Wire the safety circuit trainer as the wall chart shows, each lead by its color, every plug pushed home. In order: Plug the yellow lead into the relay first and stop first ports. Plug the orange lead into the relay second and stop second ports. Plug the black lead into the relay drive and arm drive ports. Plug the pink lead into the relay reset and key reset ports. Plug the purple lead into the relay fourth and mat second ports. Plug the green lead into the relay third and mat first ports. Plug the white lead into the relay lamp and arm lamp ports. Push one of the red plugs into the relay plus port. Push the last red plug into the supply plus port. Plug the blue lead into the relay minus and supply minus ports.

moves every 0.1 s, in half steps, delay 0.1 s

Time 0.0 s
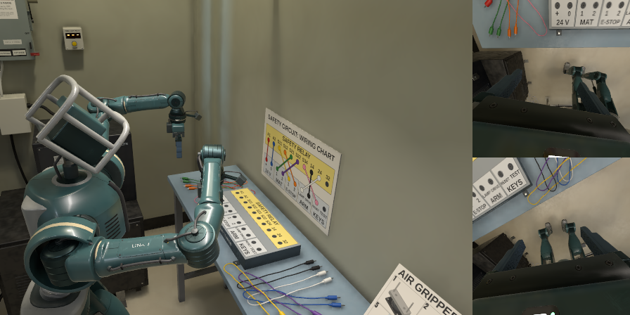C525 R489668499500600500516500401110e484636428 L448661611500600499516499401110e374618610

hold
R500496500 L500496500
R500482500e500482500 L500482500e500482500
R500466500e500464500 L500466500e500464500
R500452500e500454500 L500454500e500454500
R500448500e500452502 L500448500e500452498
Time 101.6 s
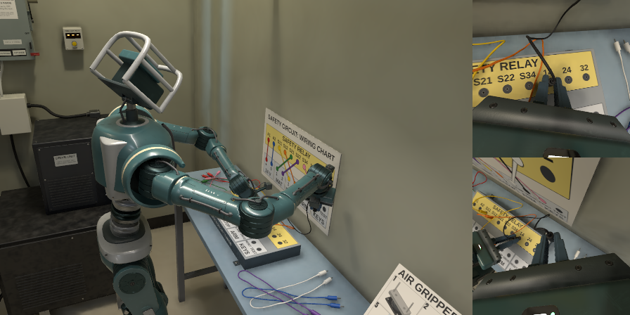C525 R577678536514585551593506464012e518634453 L541714559558582503505500400012e474650622

L496528499
L496526499
hold
hold
L498510500501500504514
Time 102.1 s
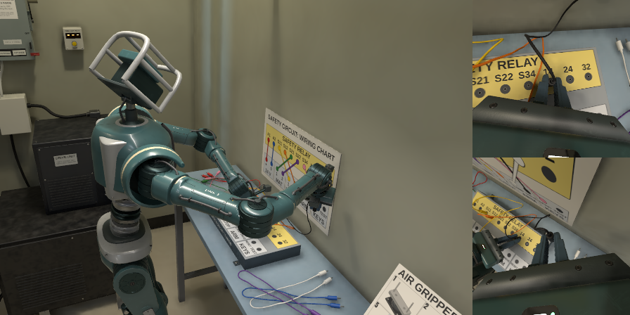C525 R576678536514585551593506464012e518634453 L541716559559581503505500400012e474651621

L498502500501500504509
L500494500500500502500
hold
hold
hold
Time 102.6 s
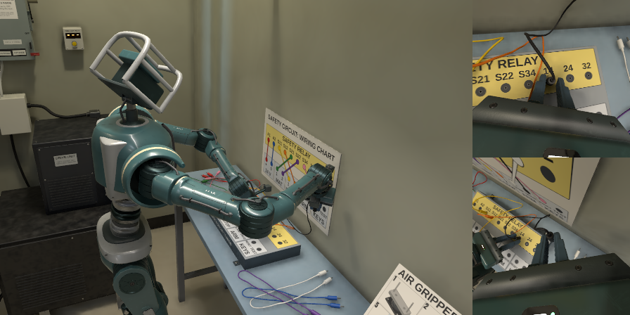C525 R577678536514585551593506464012e518634453 L541715559557582503505500400021e474651621

hold
hold
L500500500
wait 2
R494504513502502498500 L494494499
R486508532502506498500 L488484498
R474516556503508496500 L480466499498500502500
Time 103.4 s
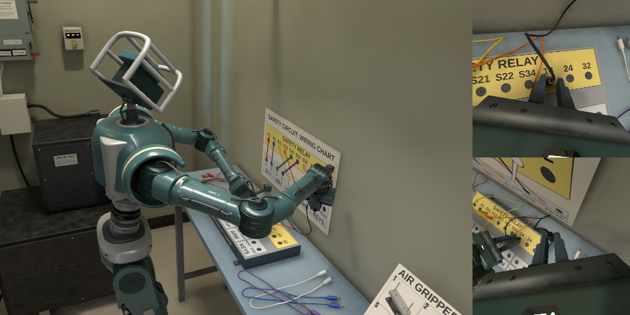C525 R576679537515584552593506463012e518634453 L540715559557582503505500400021e474651622

R465522575505510495500 L474448498495500503500e501470520
R459524586507510495500 L476426498493500505500e500458526
R457524586507512495500 L480412501491500507500e497454530
R452522579505512495500 L478408510488500508500
R445518562505510493500 L471418525486502510500
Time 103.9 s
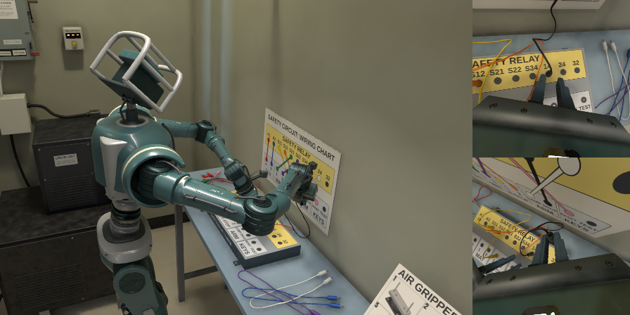C525 R567684557523581553589504455012e521637460 L534699558554584499505495400021e473642628

R430512529505510495500 L461436548486502510500
R417506496505510497500 L450456568486500510500
R409500472505508497500 L443468584486500510500e430484589
R405498463505508497500 L440474589486500512500e418482589
R405498461505508497500 L442474589486500512500
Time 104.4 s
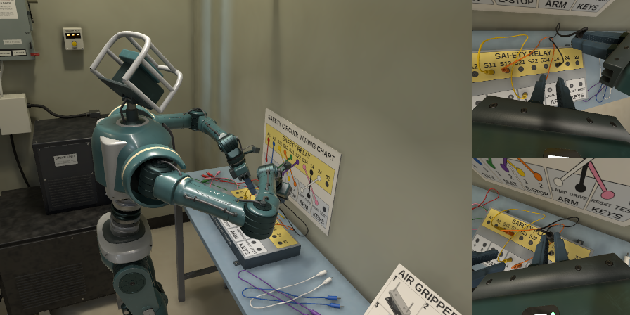C525 R547687562532578554585502447012e520640458 L523683573547587488505483402021e461636647

R406500459505508497500 L442474589486502510500
R407504460503508496500 L440476591486502510500
R415508463502508498500 L439476593486500510500
R436522473502506500500 L440476591486500510500
R458542483502506502500 L442476591486500512500
